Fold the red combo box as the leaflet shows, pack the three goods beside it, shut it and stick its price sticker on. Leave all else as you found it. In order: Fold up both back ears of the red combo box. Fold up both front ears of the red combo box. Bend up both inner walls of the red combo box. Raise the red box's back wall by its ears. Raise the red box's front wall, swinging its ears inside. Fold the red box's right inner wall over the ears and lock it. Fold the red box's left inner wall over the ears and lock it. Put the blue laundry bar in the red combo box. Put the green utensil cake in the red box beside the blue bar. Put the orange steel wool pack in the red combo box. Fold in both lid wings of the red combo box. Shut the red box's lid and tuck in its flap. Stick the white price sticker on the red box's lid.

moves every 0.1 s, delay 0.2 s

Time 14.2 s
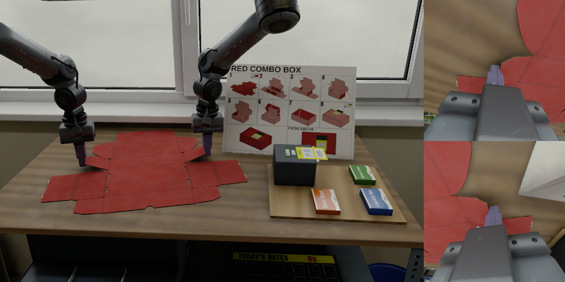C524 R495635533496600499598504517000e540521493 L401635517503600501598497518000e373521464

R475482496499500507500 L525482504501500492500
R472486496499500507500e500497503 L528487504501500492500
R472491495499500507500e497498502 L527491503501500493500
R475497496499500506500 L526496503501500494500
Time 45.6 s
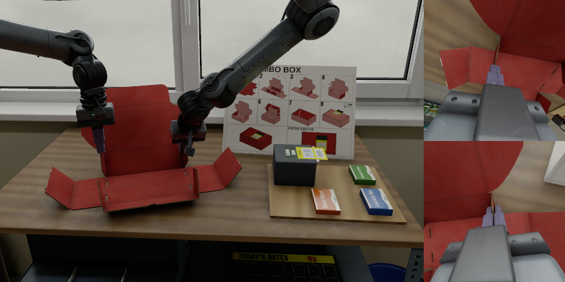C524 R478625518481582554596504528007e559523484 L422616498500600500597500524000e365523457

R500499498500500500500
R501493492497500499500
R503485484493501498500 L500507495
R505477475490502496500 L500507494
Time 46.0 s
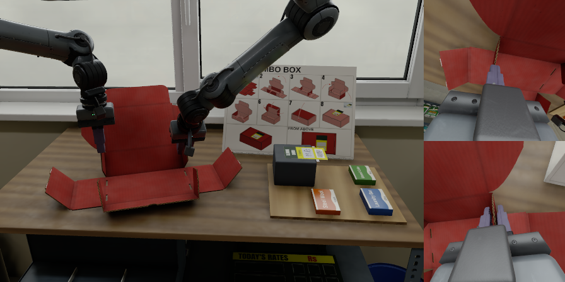C524 R478625518482582554596503528017e559523484 L422616498500600501597499524000e365523457

R506472468487503495483 L500508493
R507477463485502495500e508512481 L501508491
R510487459485501495500e500516481 L501508488
R511494456484500495500e494519481 L501509486
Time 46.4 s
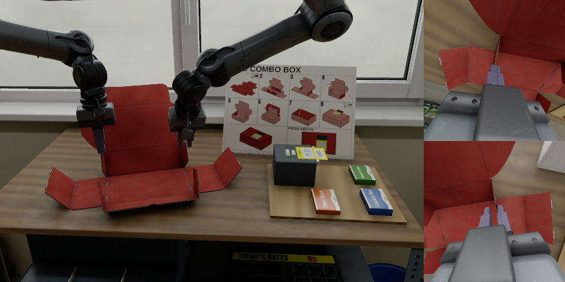C524 R480614506488591541597502524017e566524480 L422616497500600501597499524000e365523456

R510499454483500495500e489518485 L501509486
R510501454483501496500e487514490 L501508487
R510501456483501496500e489508499 L501508489
R508503465486500496500e491501507 L502507490
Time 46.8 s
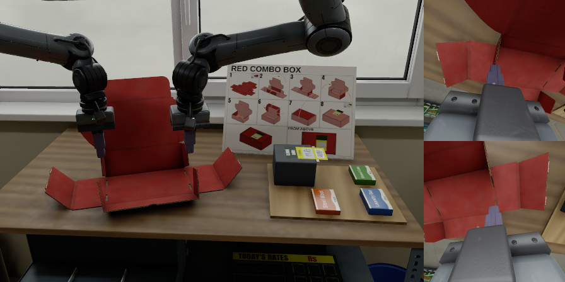C524 R486612484495599515597501524000e564532471 L423617492500600501597500524000e364524454

R506507476491500497500e494496510 L502507491
R503506487495500498500
hold
R500500499499500500500
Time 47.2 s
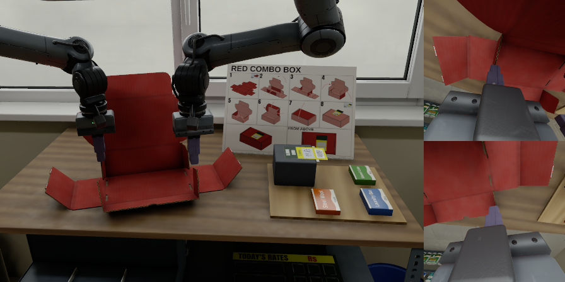C524 R489614474500600501597500524000e562532473 L424619489500600501597500524000e364525453

hold
hold
R500504498
R501507496
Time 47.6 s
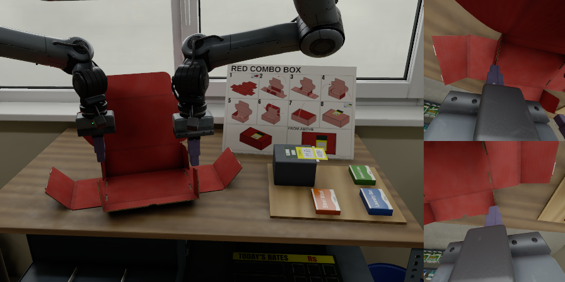C524 R489614473500600500597500524000e562531474 L424619489500600501597500524000e364525453

R501507496
R501506499
R500504502
R499501504
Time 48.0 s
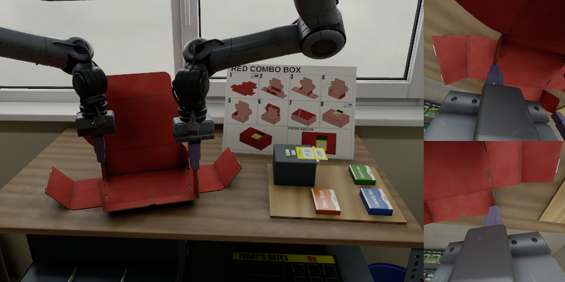C524 R489617472500600500597500524000e562532472 L424619489500600501597500524000e364525453

R498500509
R497501512
R497502516
R496503519
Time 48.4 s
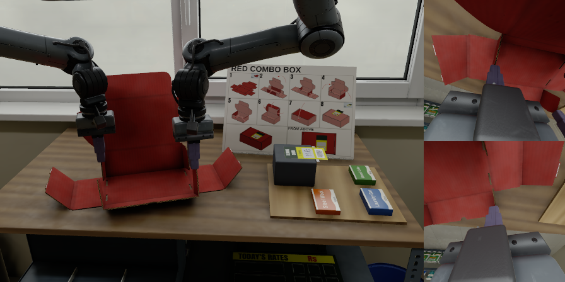C524 R488616474500600499597500524000e561532473 L424619489500600501597500524000e364525453

R496505520 L500504497
R497507519 L500505495
R497509517 L500506493
R497510517 L500507492
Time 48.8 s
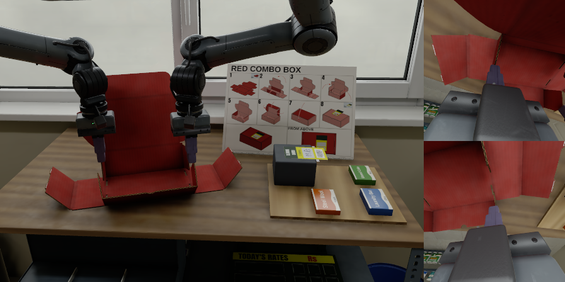C524 R486616483500600500597500524000e558531476 L424619489500600501597500524000e364525453

R497511516 L500507491
R497511514 L500508491
R498512512 L501508491
R498512511 L501508492
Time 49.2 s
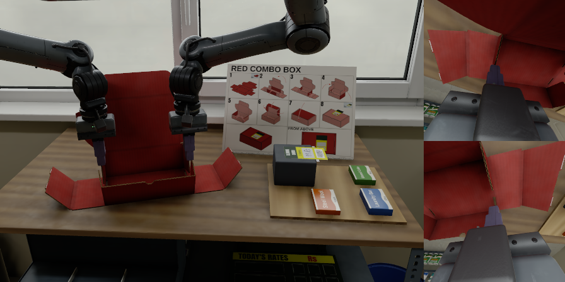C524 R484619491500600500597500524000e555531478 L425620486500600501597500524000e363526451

R499511508 L501508493
R500510504 L500508494
R500508501
R500507499 L499504498
